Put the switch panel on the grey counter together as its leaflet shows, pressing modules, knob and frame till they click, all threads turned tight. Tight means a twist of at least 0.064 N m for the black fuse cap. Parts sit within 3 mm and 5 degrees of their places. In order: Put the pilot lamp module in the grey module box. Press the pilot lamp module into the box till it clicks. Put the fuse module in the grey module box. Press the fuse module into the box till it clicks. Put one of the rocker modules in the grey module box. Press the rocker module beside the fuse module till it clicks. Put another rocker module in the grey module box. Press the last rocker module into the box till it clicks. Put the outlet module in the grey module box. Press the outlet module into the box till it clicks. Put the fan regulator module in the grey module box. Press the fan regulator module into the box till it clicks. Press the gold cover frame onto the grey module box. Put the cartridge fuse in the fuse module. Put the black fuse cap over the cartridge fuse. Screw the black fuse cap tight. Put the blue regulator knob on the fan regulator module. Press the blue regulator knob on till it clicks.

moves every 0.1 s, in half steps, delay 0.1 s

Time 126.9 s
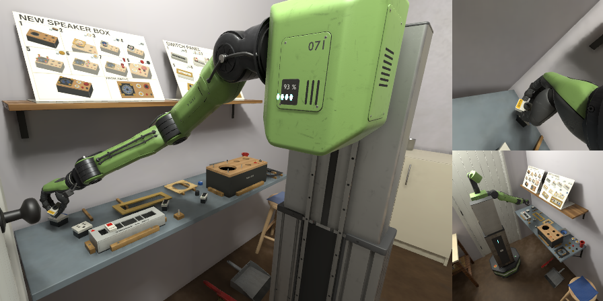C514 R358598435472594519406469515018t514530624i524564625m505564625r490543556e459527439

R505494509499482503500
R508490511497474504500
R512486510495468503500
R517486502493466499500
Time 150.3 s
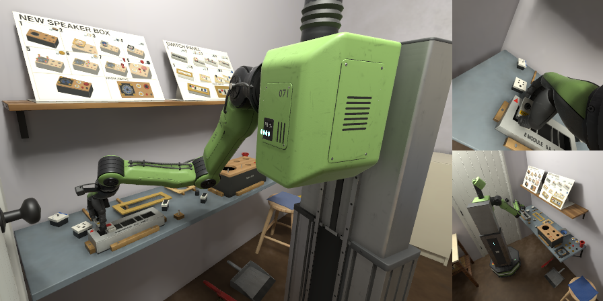C514 R400601425499600500429499570039t515520624i523574625m506574625r490543556e484564440

R500462500e501462501
R503456500t502525494e501456501
R501460501t502526493e501460501
R500474500e501472501
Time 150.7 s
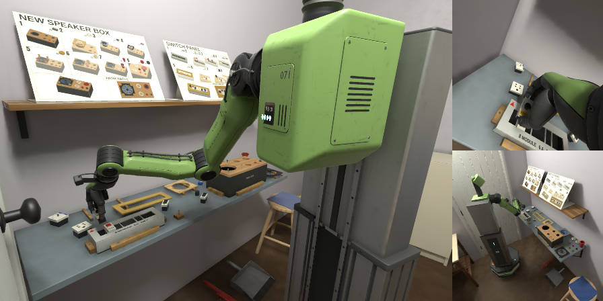C514 R400592425499600500429499570039t515520624i523574625m506574625r490543556e485555441

hold
hold
hold
hold
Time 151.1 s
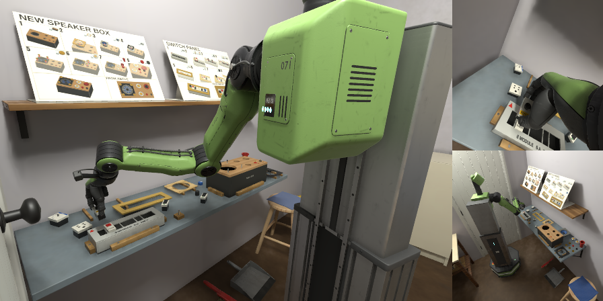C514 R400591425499600500428499570039t515520624i523574625m506574625r490543556e485554440

R501522501496500507500
R504546504491498513500
R509554505489498515500
R507546504488500513500
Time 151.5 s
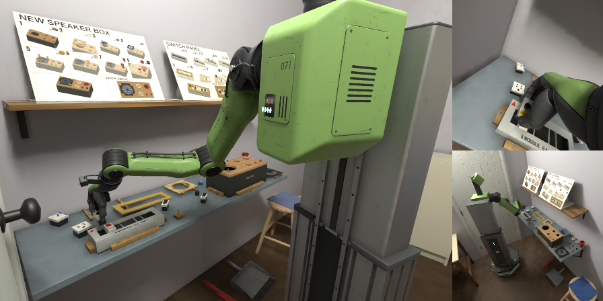C514 R400598425493600496428498569039t515520624i523574625m506574625r490543556e488554442

R504528501492500509500
hold
hold
hold
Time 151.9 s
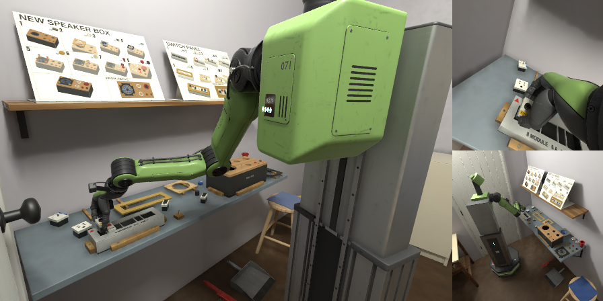C514 R401603425488599491428497569039t515520624i523574625m506574625r490543556e493555444

hold
hold
hold
R499498501
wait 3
R500502500
R500508500e500510500
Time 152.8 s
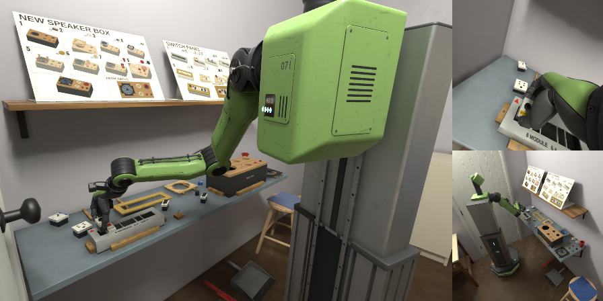C514 R401603425488599491428497569039t515520624i523574625m506574625r490543556e492555444

R501512499e500514500
R501508499e500510500
hold
hold
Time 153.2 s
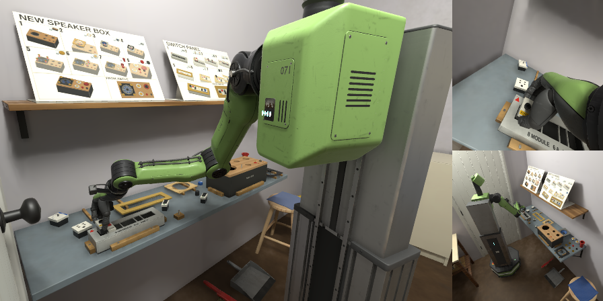C514 R401604425488599491428497569039t515520624i523574625m506574625r490543556e492557444

R499498499
R499496499
hold
R500498500499500501500
hold
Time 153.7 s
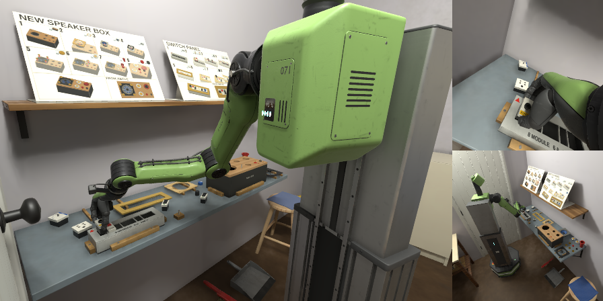C514 R400604425488599491428497569039t515520624i523574625m506574625r490543556e492556444

hold
R500500500
R500508500e500508500
R500516500e500518500
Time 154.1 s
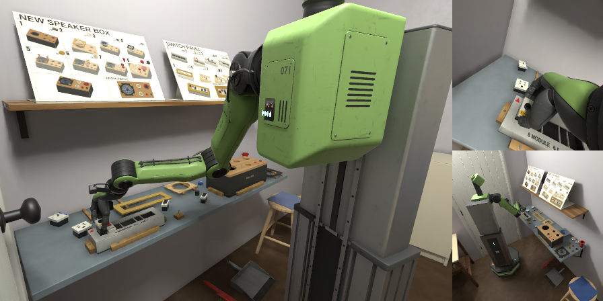C514 R400604425487599491428497569039t515520624i523574625m506574625r490543556e492557445

R501518499e500522500
R500510500e500514500
hold
Rt501527493i499487498m500487496
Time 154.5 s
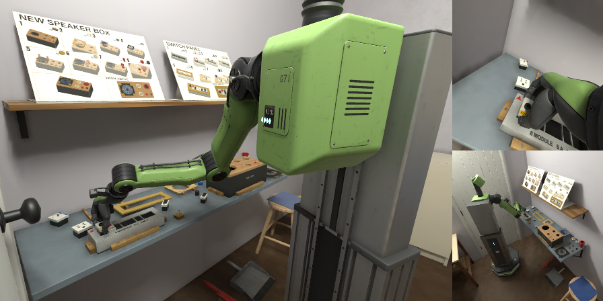C514 R401607425487599491428497569039t515520624i523574625m506574625r490543556e492560445

R500500500500500500500
hold
hold
R500496497t502526493m500488496
R500492497
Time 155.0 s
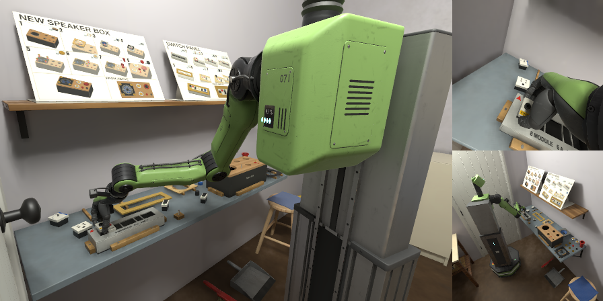C514 R400607425487599491428497570039t515520624i524574625m506574625r490543556e492560445

R497492497t502525493i499488497
R496494496
hold
hold
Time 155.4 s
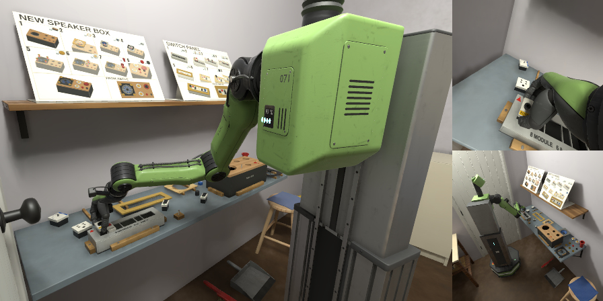C514 R400606425487599491428497570039t515520624i524574625m506574625r490543556e492560444

R500502500t502527493i499487497
R501504501
R501506501
R501506501
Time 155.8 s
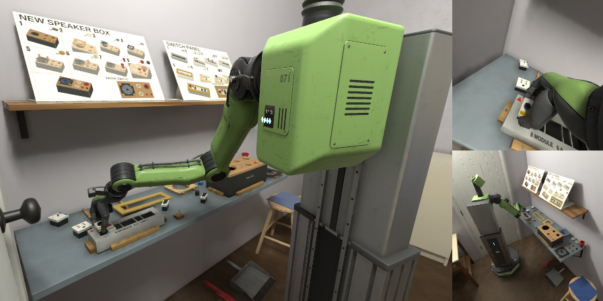C514 R400606425487599491428497570039t515520624i524574625m506574625r490543556e492560444

hold
hold
R500502500
hold
hold
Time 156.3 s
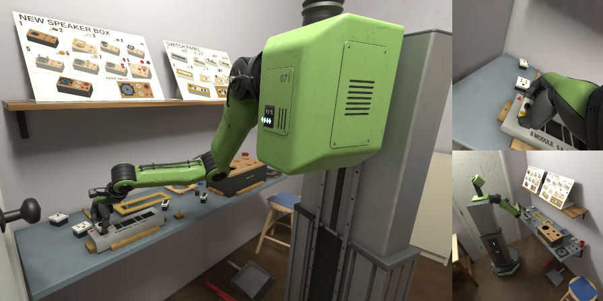C514 R400607425487599491428497569039t515520624i524574625m506574625r490543556e492560444

R499496499
R498492496
R497492494t503527493
R496494496
hold
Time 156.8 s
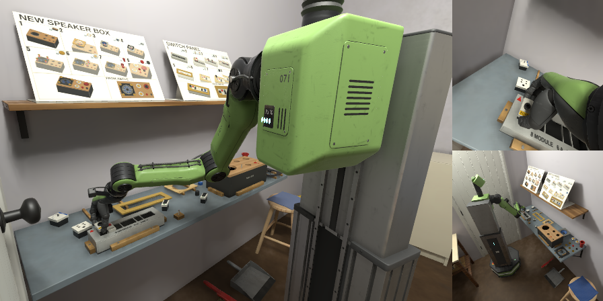C514 R400606425487599491428497570039t515520624i524574625m506574625r490543556e492560444

hold
R500500497
R501504499
R501506501
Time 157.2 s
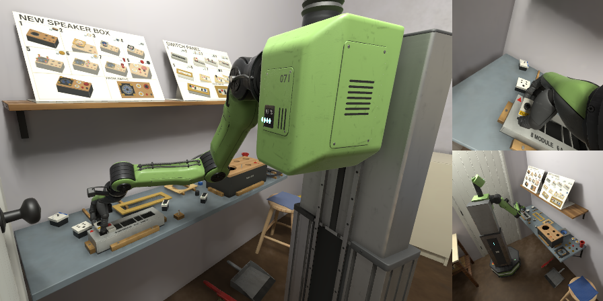C514 R400606425487599491428497570039t515520624i524574625m506574625r490543556e492560444

R501508501
hold
Rt504528492
hold
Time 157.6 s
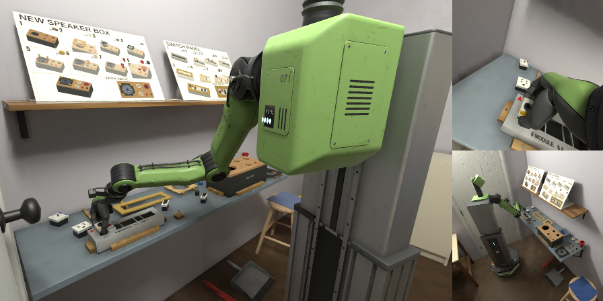C514 R400607425487599491428497569039t515519624i524574625m506574625r490543556e492560444

hold
R500496500
R499488499e500490500
R499482499e499482499
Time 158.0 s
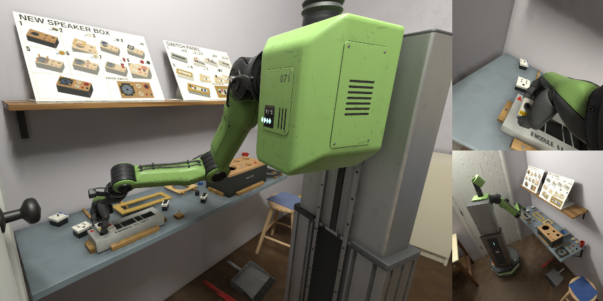C514 R400606425488599491428497569039t516520624i524574625m506574625r490543556e492559444

R499484499e499484499
Re500492500
hold
hold
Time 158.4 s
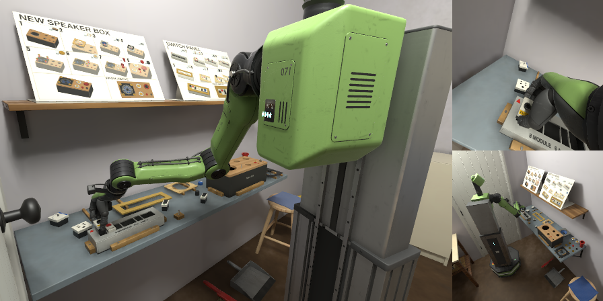C514 R400604425487599491428497569039t516520624i524574625m506574625r490543556e492557444

R503494500e500494500
R503482500e500480500
R500466500e500466500
R500460500e499460499
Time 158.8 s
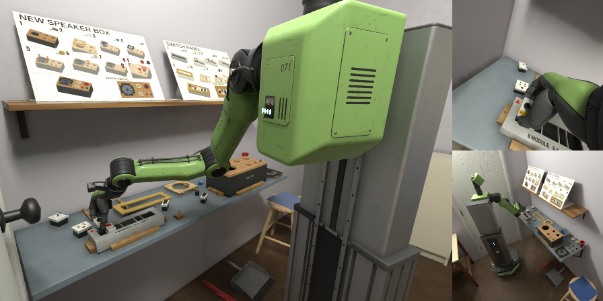C514 R400601425487599491428497569039t516520624i524574625m506574625r490543556e492556444

R500464500t501528492i498486497e500462500
R500478500e501474499
hold
hold
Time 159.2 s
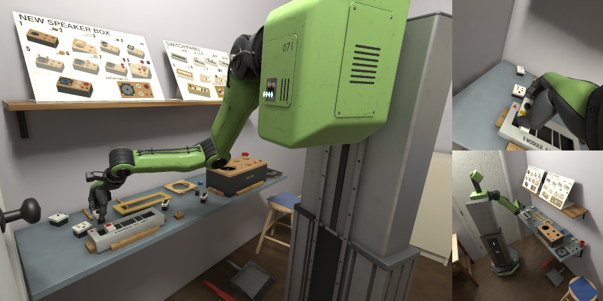C514 R400595425487599491428497569039t516520624i523574625m506574625r490543556e492548444

hold
hold
R503534503493496507500
R507564507486492512500
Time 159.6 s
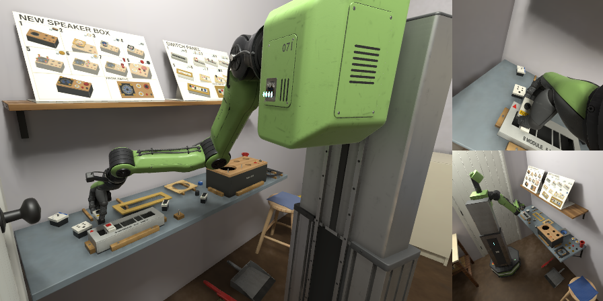C514 R400596425487599490428497569039t516520624i523574625m506574625r490543556e492548444

R507550507489494509500
R503516503
hold
hold
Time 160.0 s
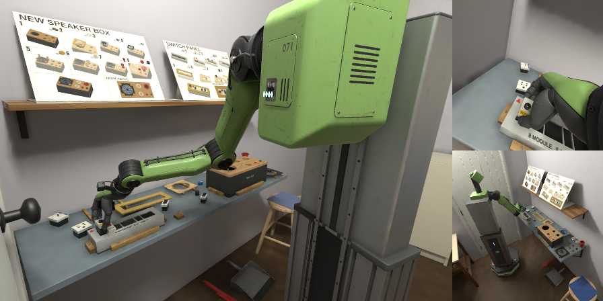C514 R401604426482597484426497567039t515520624i523574625m506574625r490543556e496549445

hold
R501506501e500506500
R500516500e500514500
R501518499e500518500
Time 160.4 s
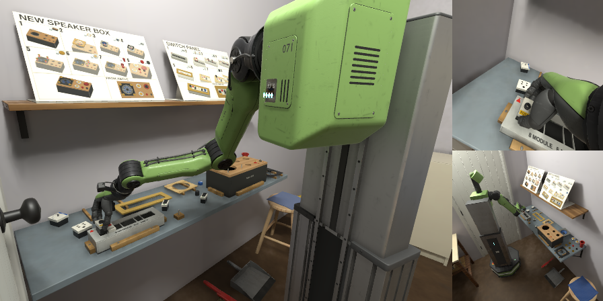C514 R401606426482597484426497567039t516520624i523574625m506574625r490543556e497550445

R501510499
hold
hold
hold
hold
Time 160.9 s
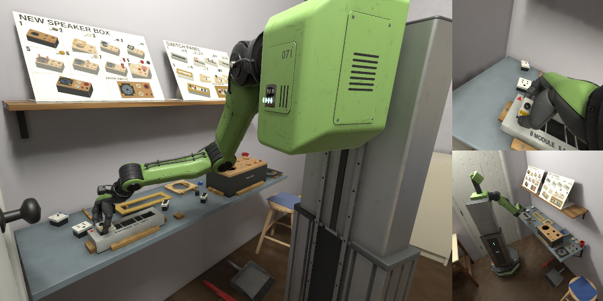C514 R401607426482597484426497567039t516520624i523574625m506574625r490543556e497551445

R500508500e500508500
R500516500e500516500
R500518500e500518500
hold
hold
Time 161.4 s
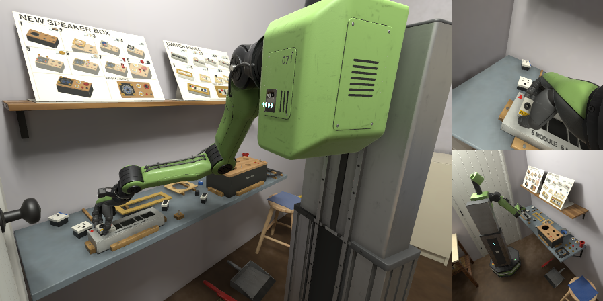C514 R401609425482597484426497567039t516520624i523574625m506574625r490543556e497554445

Rt500529492m500488497
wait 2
Rt500520495i500490498m499491498
Rt500506499i500497499m500497499
Rt500499500i500501500m500501500
Rt500498500i499502500m500502500
Rt500497500i500503500m500503500
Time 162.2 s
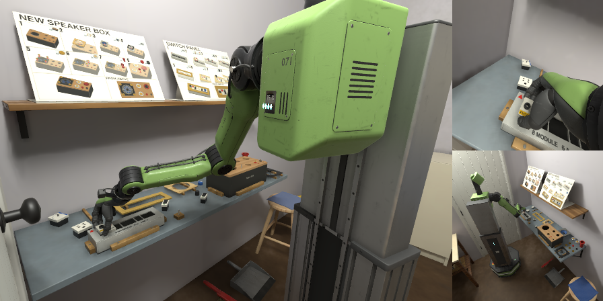C514 R401609425482597484426497567043t516517624i523576625m506575625r490543556e497554445

Rt500496500i500504500m500505500
Rt499495500m500505501r500498505
Ri500501500m500505501r500499505
R500498500m500504501r500499505
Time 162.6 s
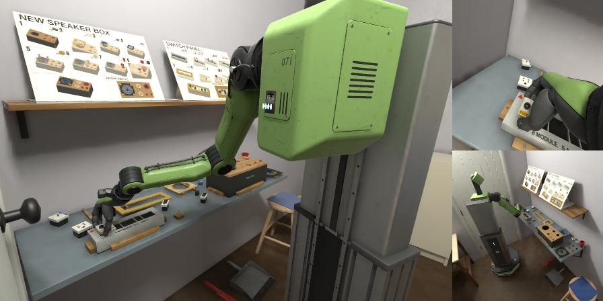C514 R401609425482597484426497567051t516513624i523580625m506579625r490541559e497554445

R500488500501500501500i501500500m500504501r500499505
R499474499t499501500r500499505
R500468497503502503500t500502500m500498500
R501470499m500497500
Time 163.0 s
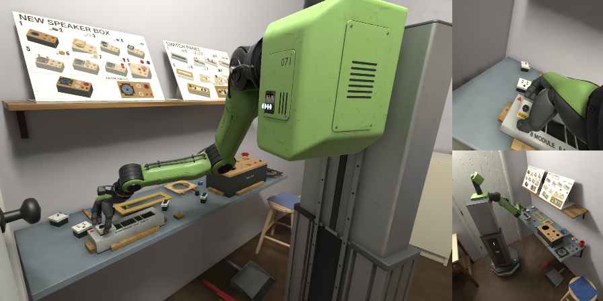C514 R401605425481597485426496567053t515513624i524579625m506582626r490540565e496553447

Rr500500501
R500496500
hold
hold
Ri500501500
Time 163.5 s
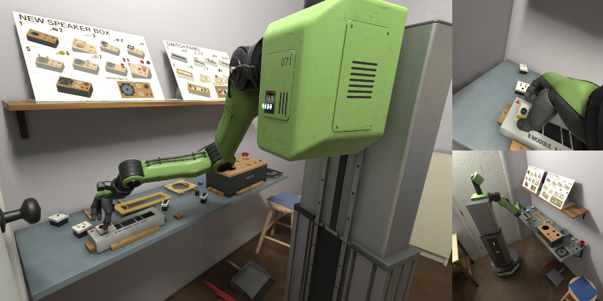C514 R401603425480597486426495567051t515514624i524579625m506580626r490540566e496552448

Rt518509501i500512500m500505501r500500502
Rt544531492i502534494m500522502r500500519
Rt552553475i502547484m499545496r496530549
Rt531565459i502544476m498560480r493582542
Rt495561457i501528480m498547476r493600507
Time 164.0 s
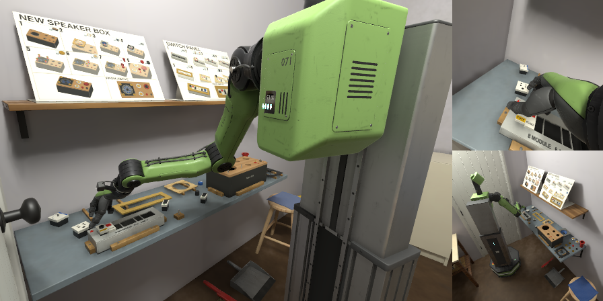C514 R401603425480597486426495567050t568554609i526622615m506617626r488554607e496552448

Rt485538472m499524482r497570480
Rt494515486
Rt497501500i496488511m499494505r500504496
Rt496485511i490459526m499453522r501477515
